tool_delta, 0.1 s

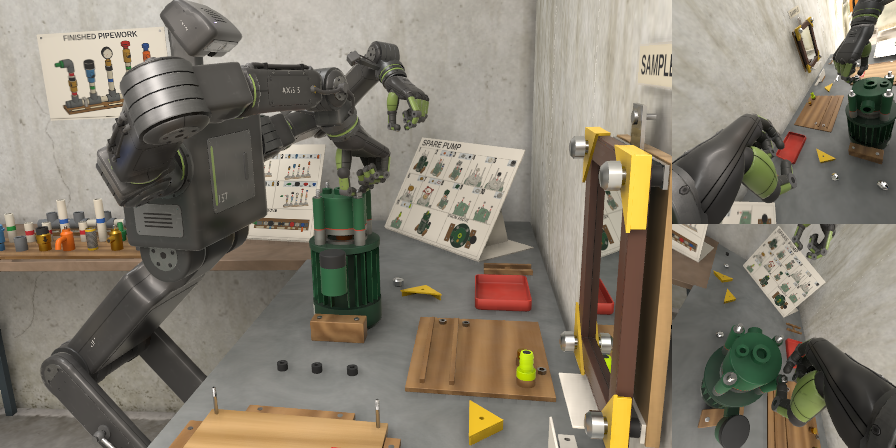R 31 228 1065, 0 100 0, 63 0 78, 7, tips 18 31 106, 18 63 108, 6 43 74, -10 40 66, -22 39 60. L 144 150 1369, -9 97 -24, -57 15 81, 8, tips 18 -30 106, 18 -64 108, 6 -44 74, -10 -40 66, -22 -39 60. Base. Camera 487, -1 25 97, 100 5 0

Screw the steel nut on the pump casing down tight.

R500500501500500467501t500500500i500500500m500500500r500500500l500500500 L500500500500500500501t500500500i500500500m500500500r500500500l500500500 B500500500
